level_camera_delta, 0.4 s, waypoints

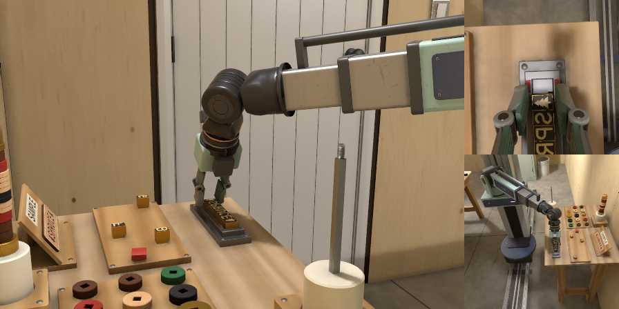R -41 317 944, -15 89 43, 94 0 33, 28. Base. Camera 1140, 0 24 97, 100 0 0

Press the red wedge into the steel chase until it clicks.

R489475476487503508505 B500500500
